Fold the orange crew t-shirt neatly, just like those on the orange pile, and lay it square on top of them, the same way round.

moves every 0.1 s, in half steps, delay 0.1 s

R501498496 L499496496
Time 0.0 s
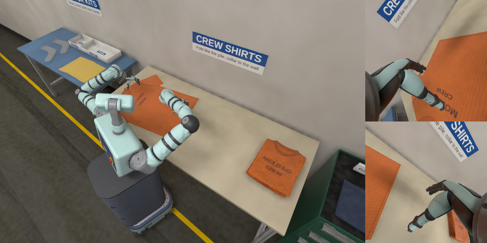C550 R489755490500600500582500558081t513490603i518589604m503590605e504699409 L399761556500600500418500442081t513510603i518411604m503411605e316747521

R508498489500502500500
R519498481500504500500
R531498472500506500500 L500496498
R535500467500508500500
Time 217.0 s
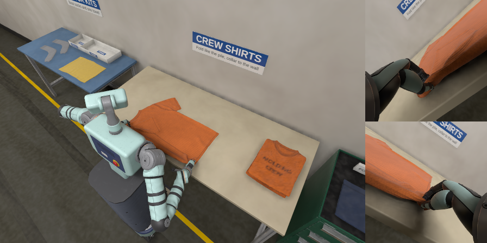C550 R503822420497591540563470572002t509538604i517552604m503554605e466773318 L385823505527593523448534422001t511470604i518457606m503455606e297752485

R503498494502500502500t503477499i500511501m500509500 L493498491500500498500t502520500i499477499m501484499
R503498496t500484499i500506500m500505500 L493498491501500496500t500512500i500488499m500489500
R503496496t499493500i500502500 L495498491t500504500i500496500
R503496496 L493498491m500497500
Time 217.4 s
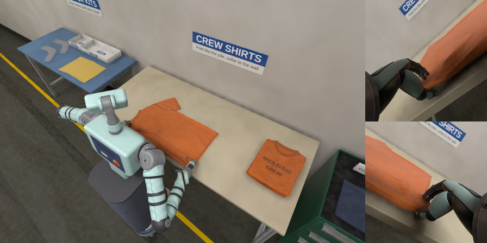C550 R504821419496591541563470572033t513517604i518562605m503562605e467772317 L383823503530593523448536422040t513487604i517434605m504436605e296751484

R503498496502500502500i500499500m500499500 L493498493500500498500
R503498494 L495498493
Rt500501500 L495498491498500498500
R503496496 L493498491
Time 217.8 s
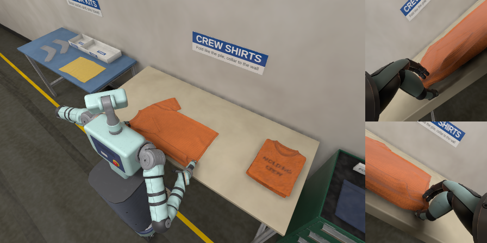C550 R504821418495591542563471572033t513516604i518562605m503562605e467770317 L382823501531592523449536422041t513487605i518434605m504434605e295751482

R503496496502500502500 L493498491500500498500
R505496495 L493498493
R514492490498500502500 L485492504498500498500e498476510
R522488485495498503500 L477486517494500497500
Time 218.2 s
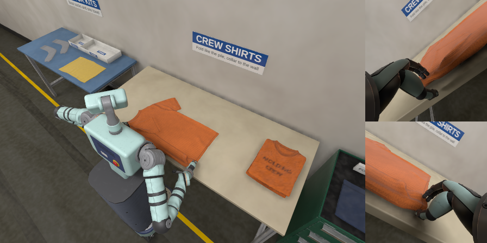C550 R505821417494591542563471572032t513517604i518562605m503561605e468769316 L380823500532592523450537422041t513487605i518434605m504434605e294750481

R531482482495498503500 L474482526492500501500
R535478485495498503500 L473478532491500503500
R533474497493498505500 L476472535491502503500
R531468511491498505500 L482466536491502505500
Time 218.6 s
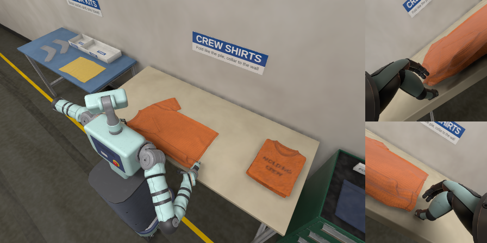C550 R512817413491592538563476574032t513517604i518561605m503561605e477761313 L374819506532593517449532420041t513487605i518434605m504434605e295737486

R531460523487496504500 L495460544491502509500
R533456533485496504500 L510456552490502511500
R534454542486496502500 L523452558490502513500
R532452545486496500500 L535450560490502513500
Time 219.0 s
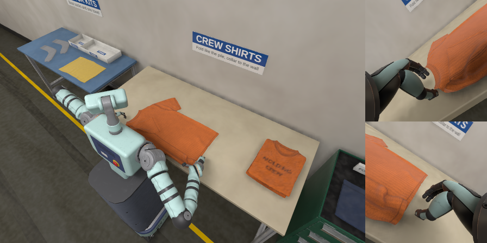C550 R519808419487595529562485577032t513517604i518561605m503561605e493754317 L374810516526596509446522419041t513487605i518434605m504434605e301719495

R530452545488498498500 L542450553492502513500
R526456544490498497500 L546452545494500511500
R517458545491498493500 L545454539497500510500
R513460548493500493500 L545458535498500510500
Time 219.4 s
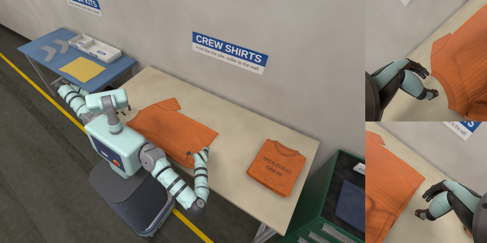C550 R525800428487597521560491579032t513517604i518561605m503561605e509748327 L382801526518598503444513418041t513487605i518434605m504434605e306712499

R509464548495500495500 L546464531500500510500
R505468547495500495500 L544468529500502510500
R504472543495500493500 L540470526503502509500
R502474539495500493500 L535474522505500509500
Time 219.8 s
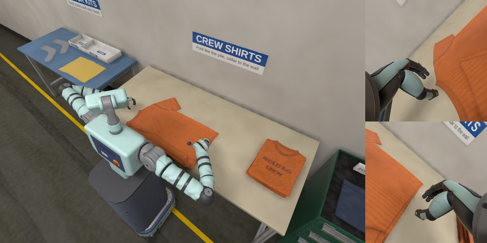C550 R527792440493599514560493580032t513517604i518561605m503561605e520745339 L394792535509600503442508419041t513487605i518434605m504434605e307722503

R499478532 L530480517503500507500
R498482524498498498500 L524482514503500505500
R498490512 L513488506
hold
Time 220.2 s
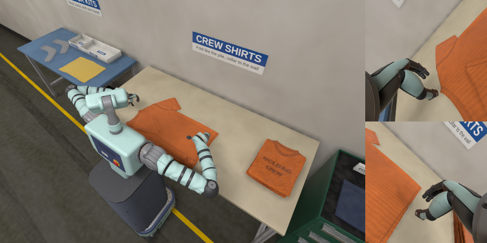C550 R528788447496599512559493581032t513517604i518561605m503561605e525746348 L400788539504600505441507419041t513487605i518434605m504434605e311730508

hold
L498498498
hold
hold
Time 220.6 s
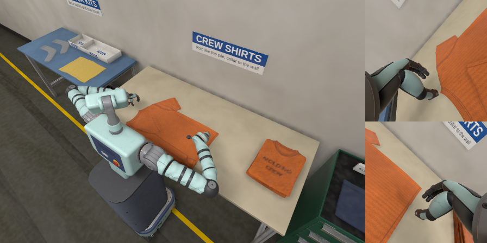C550 R528788447495599512559493581032t513517604i518561605m503561605e526746348 L400788539504600505442507419041t513487605i518434605m504434605e312731509

R498498498
hold
hold
L492514487503500496500
L486530476505500493500
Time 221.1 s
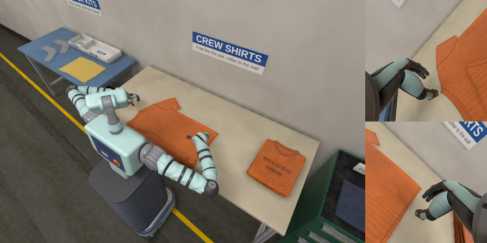C550 R528788447495599512559493581032t513517604i518561605m503561605e526746348 L400788539504600505442507419041t513487605i518434605m504434605e312731509

L484536471505500493500
L484538469505500493500
L484538469505500491500
L484538471505500491500
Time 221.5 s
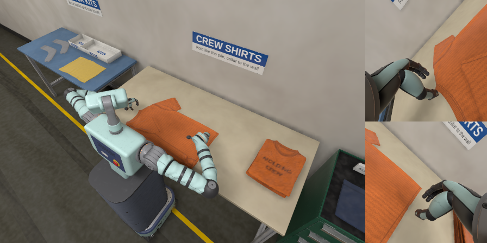C550 R528788446495599512559493581032t513517604i518561605m503561605e526746348 L397797533510599509442513420041t513487605i518434605m504434605e308735505

L484536471505500491500
L484534471505498491500
L484532473505498493500e484528473
L486530476505500493500e486526474
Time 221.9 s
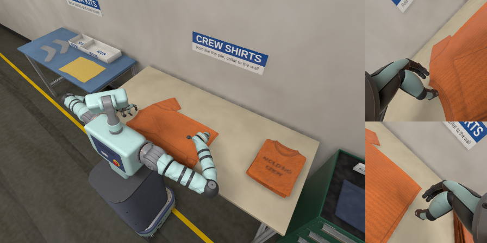C550 R528788446495599512559493581032t513517604i518561605m503561605e526746348 L394805527517598513444521420041t513487605i518434605m504434605e303742499

L487528478507500491500e484530469
L487526480507498491500e483532465
L489522482505498491500
L489520482505500491500
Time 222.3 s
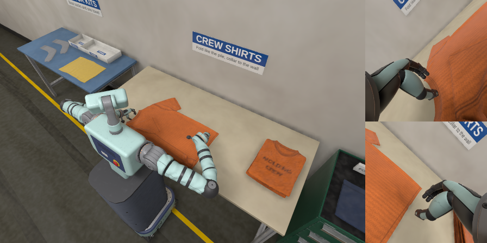C550 R528788447495599512559493581032t513517604i518561605m503561605e526746348 L391812523523596518446528421041t513487605i518434605m504434605e300748492

L487518482505500495500
L487516482505498497500
L489512482
L487508482
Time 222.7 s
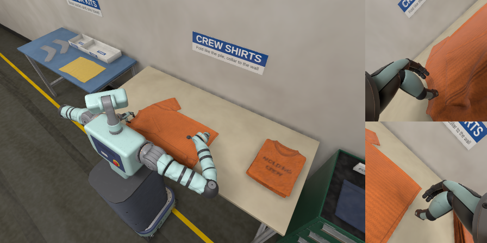C550 R528788446495599512559493581032t513517604i518561605m503561605e526746348 L389817519528594522448534422041t513487605i518434605m504434605e297753484

L485506479
L485506478
L485504479
L487502480500500498500
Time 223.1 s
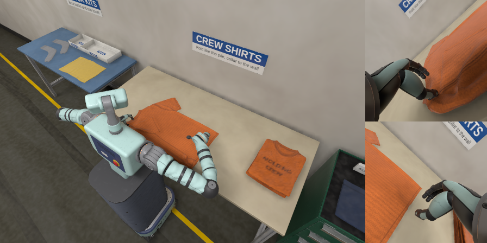C550 R528788446495599512559493581032t513517604i518561605m503561605e526746348 L386819515528593522448534422041t513487605i518434605m504434605e295753480

L487502480501500496500
L485504479501500496500e489494480
L485504479501500494500
L485500481501500494500
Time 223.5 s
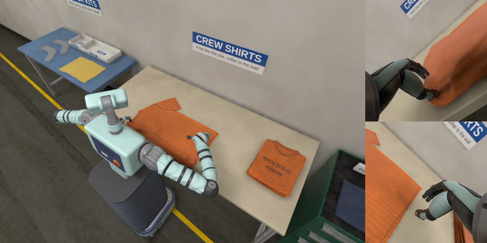C550 R528788446495599512559493581032t513517604i518561605m503561605e526746348 L383820511530593523449535422041t513487605i518434605m504434605e293753475

L480496483499500496500
L478492485499500496500
L481488491497500495500
L486484496495500495500
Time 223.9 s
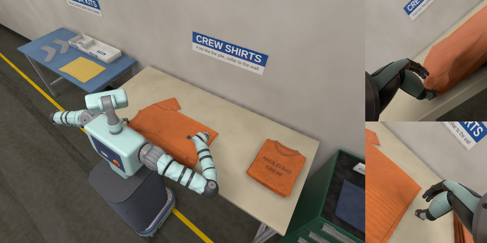C550 R528788446495599512559493581032t513517604i518561605m503561605e526746348 L379820507533592522450537422041t513487605i518434605m504434605e290750470

L489476506494500499500
L490468515491502505500
L491464519491502509500e508430556
L493462521491502509500e516422557
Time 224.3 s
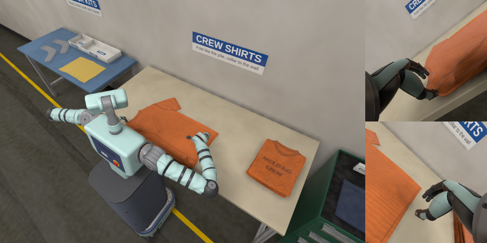C550 R527788446495599512559493581032t513517604i518561605m503561605e526746348 L376815508534593517450533420041t513487605i518434605m504434605e289741473

L499464520493502509500e519432549
L505468517495502509500e525442548
L513468520497502508500
L522468526497500508500e526470538
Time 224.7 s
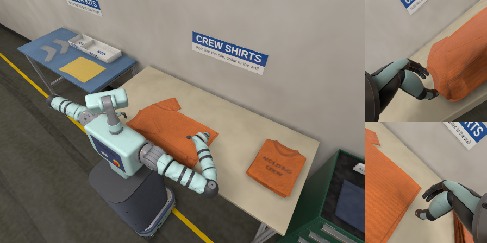C550 R528788446495599512559493581032t513517604i518561605m503561605e526746348 L376808512527596510446524419041t513487605i518434605m504434605e294725485

L530472531497500510500e519488531
L533472533499502508500e520496529
L539472536499502508500e521502534
L543472537499500508500
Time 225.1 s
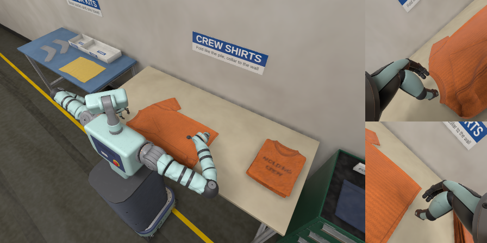C550 R528788446495599512559493581032t513517604i518561605m503561605e526746348 L382802519521597508444519419041t513487605i518434605m504434605e299721493

L545474537499500508500
L545476537499500508500
L547476536499500506500
L549476536499500506500
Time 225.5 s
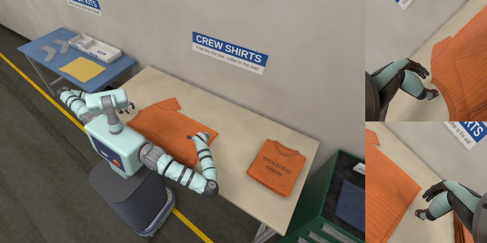C550 R528788447495599512559493581032t513517604i518561605m503561605e526746348 L392797528514599506443514419041t513487605i518434605m504434605e304727500

L549478534501500506500
L546480531501500506500
L528486518
L508492503502500500500
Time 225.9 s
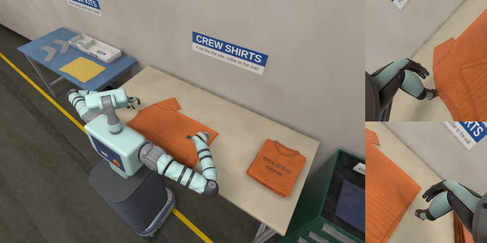C550 R528788447495599512559493581032t513517604i518561605m503561605e526746348 L403793536509599506442510419041t513487605i518434605m504434605e311739508

hold
hold
hold
hold
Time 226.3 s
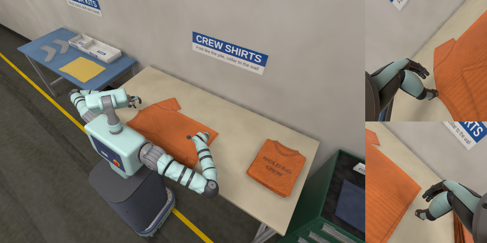C550 R527788446495599512559493581032t513517604i518561605m503561605e526746348 L404792536509599507442510419041t513487605i518434605m504434605e312740509

R500504500 L500504500
R500518500e507498505 L500520500e500524500
R498534498498500500500e513496506 L498536498e500542502
R498542498e513506506 L498542500e499550504
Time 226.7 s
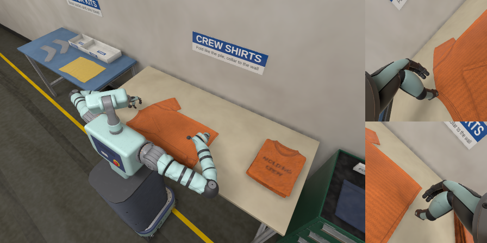C550 R528791447495599512559493581032t513517604i518561605m503561605e526746348 L404795536509599507442510419041t513487605i518434605m504434605e312742508

R500538500e511506506 L500538500e499544504
R500526500e509498505 L500526498e499532504
R498506498502500498500e506488503 Le500518502
Re502488500 L496496497
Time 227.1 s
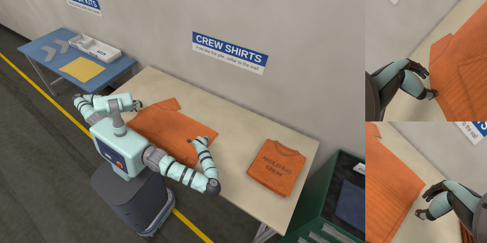C550 R528799447495599511559494581032t513517604i518561605m503561605e529747350 L404803537509599506442510419041t513487605i518434605m504434605e312752509

hold
hold
hold
R505500507 L511498508
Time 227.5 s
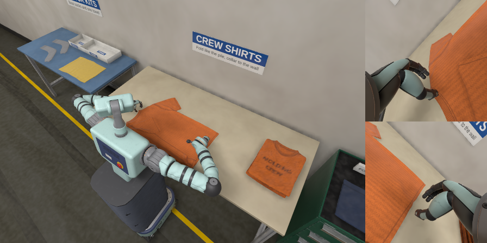C550 R528799446496599512559493581032t513517604i518561605m503561605e529745350 L404803536509599507442511419041t513487605i518434605m504434605e312752509

R510498516498500500500 L524498518500500502500
R514498524 L531498523
R516500529498500500500 L536498528500500502500
R518500529498500500500 L542498531
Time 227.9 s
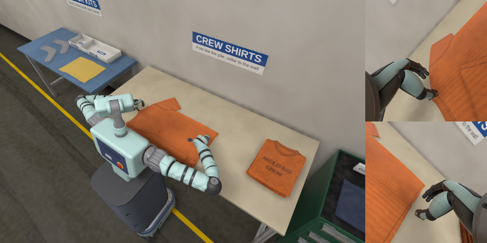C550 R530800450496599511559494581032t513517604i518561605m503561605e530749353 L408803540508599506442510419041t513487605i518434605m504434605e317757512

R519500531498500500500 L548498532500502502500
R521502536496500499500 L551496536500502502500
R522502540 L555496539498500502500
R524504540498500498500 L558498541
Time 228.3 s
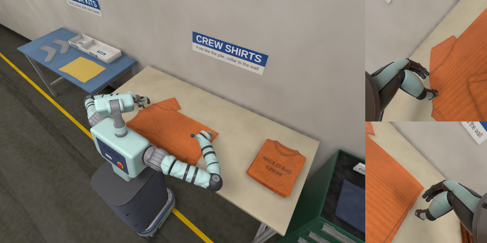C550 R534800457496600508559496581032t513517604i518561605m503561605e533755361 L419804548506600505441508419041t513487605i518434605m504434605e328764519

R524506540498500498500 L560500544500500502500
R524506542496500497500 L560500544
R524508542 L560498544500500502500
R524508540498500498500 L562498544500500502500
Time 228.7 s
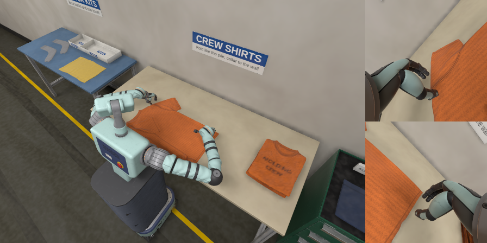C550 R540802467497600505559498581032t513517604i518561605m503561605e534761371 L433804557504600503441505419041t513487605i518434605m504434605e343769524

R524510540498500498500 L562500544500500502500
R523512538498500498500 L560504544
R521514536498500498500 L556508541500500500500
R519518533498502498500 L553514538
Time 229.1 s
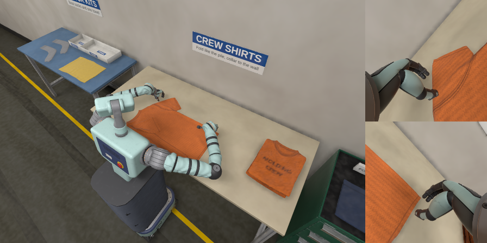C550 R546805476498600503559499581032t513517604i518561605m503561605e535766381 L447805567502600502441502419041t513487605i518434605m504434605e361770527

R518520531498500498500 L549520536500498500500
R516524529498500498500 L545524533
R514524526 L542528531500500500500
R513522522 L536526528
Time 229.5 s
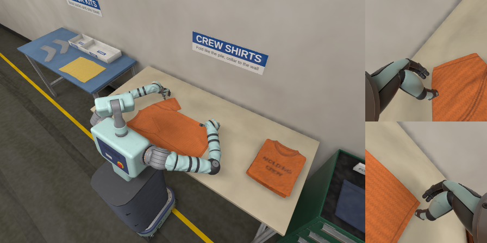C550 R551811484498600501559500581032t513517604i518561605m503561605e534770390 L459810576500600500441501419041t513487605i518434605m504434605e376770527

R511520518500500498500 L531524523
R508516513498500498500 L524520518
R504512511 L518516515500498500500
R501506506 L509508509
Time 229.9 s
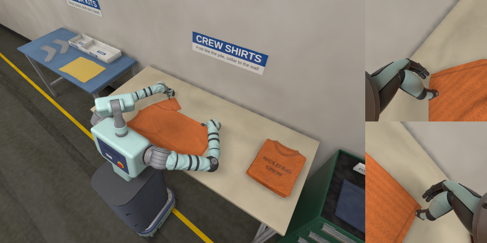C550 R554816488499600500559501581032t513517604i518561605m503561605e532772395 L467816581500600500441500419041t513487605i518434605m504434605e388769525

hold
hold
hold
hold
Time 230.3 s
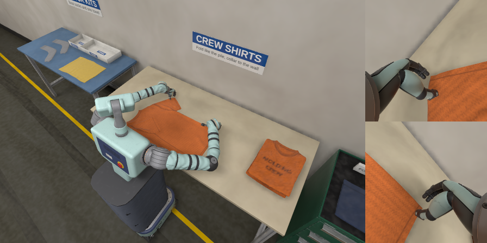C550 R554817489499600500559501581032t513517604i518561605m503561605e532773396 L468817582500600500441500419041t513487605i518434605m504434605e391769524

hold
R500496500 L496496497
R498494500
hold
L496496497
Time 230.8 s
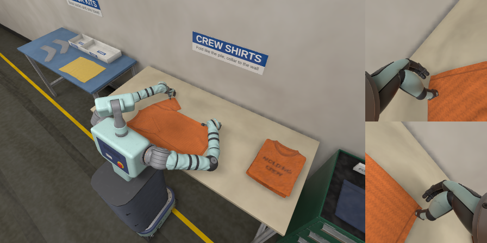C550 R554817489499600500559500581032t513517604i518561605m503561605e532773396 L468817582500600500442500419041t513487605i518434605m504434605e391769524

hold
L496498497
R498502498 L496502497
R497508495 L498506498
R497512495 L498512498
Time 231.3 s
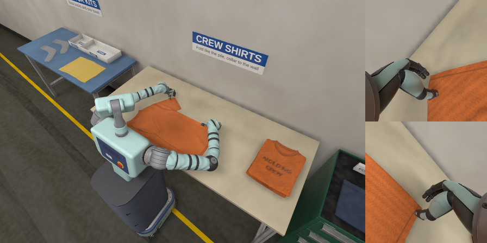C550 R554818489499600500559500581032t513517604i518561605m503561605e532773396 L468818582500600500442500419041t513487605i518434605m504434605e390769524

R495514495 L496514497
R495516493 L496516497
R495516493 L496516497
R495516495 L496516497
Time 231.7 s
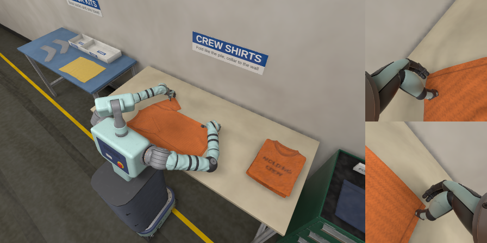C550 R554821488499600500559500581032t513517604i518561605m503561605e531775395 L468821582500600500441500419041t513487605i518434605m504434605e391770523

R495516495 L497516495
R497514493 L499512496
R497508495 L498508498
R496502497 L496504497
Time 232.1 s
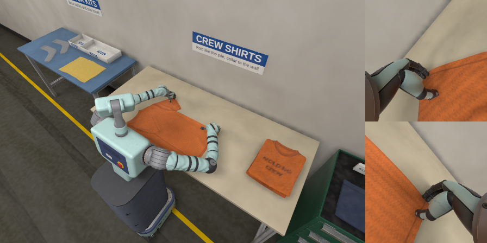C550 R553826487499600500559500581032t513517604i518561605m503561605e530777394 L468825582500600500442500419041t513487605i518434605m504434605e392772522

hold
L498504500
Rt500498501 Li500501500
Rm501501501 Lm499501501
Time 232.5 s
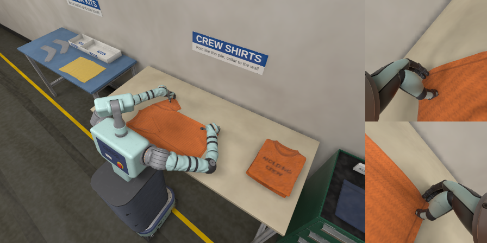C550 R553826487500600500559500581030t513518604i518561605m503561605e530777395 L468825582500600500441500419040t513487605i517434605m504434605e393772522

Rt500500501i500498500m500498500 Lt500497500i500503500m500502501
R496504497t500504500i500496500m500495500 L495504495t500495500i500505500m500505500
R495504493t500505500 L493504493m500505500
R495504493i500496500m500495500 L493504493t500495500i500505500m500505500
R497504495t500504500i500496500m500495500 L495504493t500495500i500505500m500505500
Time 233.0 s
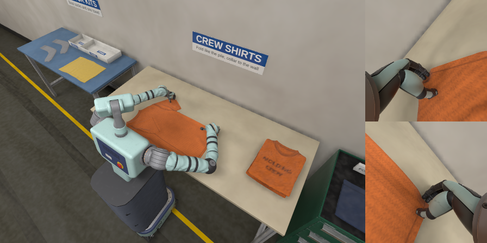C550 R552826487499600500559500581024t513521604i518558605m503558605e530777394 L467825581500600500442500419034t513484605i517438605m504438605e392772522

R497502495t500503500i500496500m500495500 L495504493t500496500i500505500m500505500
R497502495t500503500i500496500m500495500 L493504493t500496500i500505500m500505500
R497502495t500503500i500496500m500495500 L493504493t500495500i500505500m500505500
R497502495t500503500i500496500m500495500 L493504493t500496500i500505500m500505500
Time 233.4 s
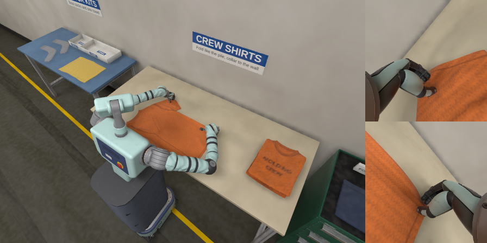C550 R552826486499600500559500581015t513525604i518554605m503552605e530777393 L466825580500600500442500419023t513479604i517443605m504444605e390773522

R497502495t500503500i500496500m500495500 L493504495t500496500i500505500m500505500
R495502495t500503500i500496500m500495500 L493504495t500496500i500505500m500505500
R495502495t500503500i500495500m500495500 L493504493t500496500i500505500m500505500
R495502495t500503500i500495500m500495500 L493504493t500496500i500505500m500505500
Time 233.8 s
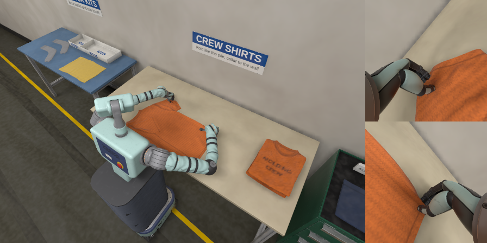C550 R551826485500600500559500581008t513528604i518550605m503547605e530777392 L466825579500600500442500419014t513475604i517448605m504449605e388774523

R497502495t500504500i500495500m500494500 L493504493t500496500i500505500m500505500
Ri500494499m500494499 Lt500496500i500505500m500505500
Rt500505500i500494499m500499499 L495504495t500496500i500505500m500505500
Rt499501500i500493499 Lt500495500i500506499m500505500
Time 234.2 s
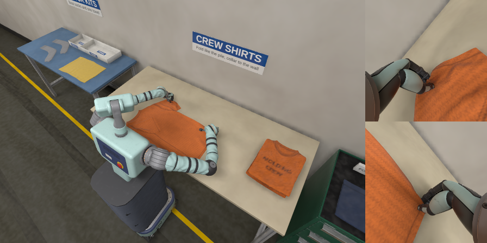C550 R551825484500600500559500581002t513530605i518545606m503542606e530777391 L465825578500600500442500419002t513470605i517454606m504455605e386774523

Lt500494500i500507499m500506500
Rt500509497i499494498m501495498 L498504500t500496499i500503499m500502499
Rt502521492i498488495m501491496 Lt501485495i499511496m500506497
Rt503531485i498482490m501488494 Lt503472488i498518492m501510495
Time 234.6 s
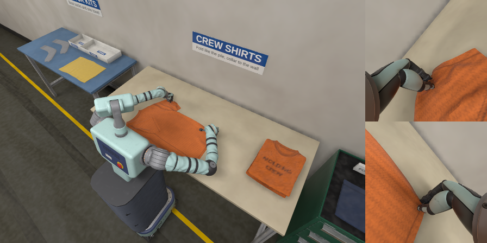C550 R551825484500600500559500581001t513529605i518542605m503543606e530777391 L465825578500600500441500419000t513470606i518457606m503458606e386774523

Rt504533483i499480489m501487493 Lt504465482i497523488m501513493
hold
hold
hold
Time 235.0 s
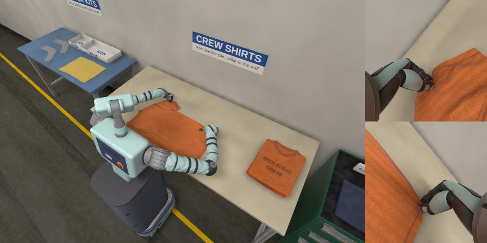C550 R551825484500600500559500581000t513531605i517542605m504542606e530777391 L465825578500600500441500419000t513469605i518458605m504459606e386774523

R498498500 L496496497t504466482
R498494500502500498500 L496488497502500498500
R498490498 L496480497
R497488495502500498500 L495474493504500499500
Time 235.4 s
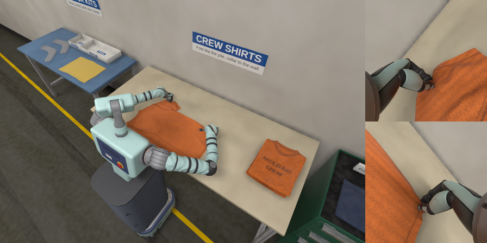C550 R551825484500600501559500581000t514531605i517542605m503541605e530777391 L465825578500600500441501419000t513469605i518458605m504459606e385775523

R495486495505500497500m501489494 L494470489505500497500
R495484493505500497500 L490468488503500496500
R493484493505500497500 L486466484505500497500
R493484493505500497500 L485462481505500497500e472490508
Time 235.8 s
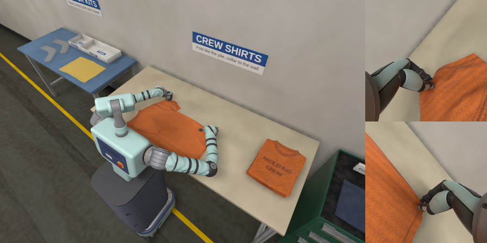C550 R551823484502600503559496581000t514531605i517543606m503541605e531776389 L464819576502600503442504419000t513469605i518458605m504459606e381774524

R491482491505500497500 L483458477505502497500
R490482486505500497500 L478454470505502497500
R488480484507500497500 L473452464505500497500
R488480486507500495500 L474454462505500497500
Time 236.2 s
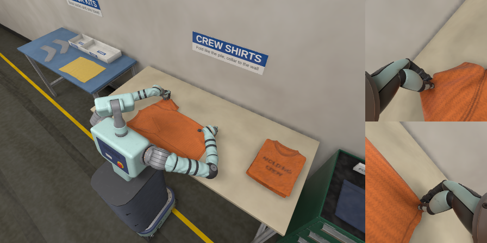C550 R549820482505600507559492581000t514531605i517543606m503541605e531776385 L460810571505600508441509420000t513469605i518458606m504459606e373773526

R491488491 L482470475
R497494495
hold
hold
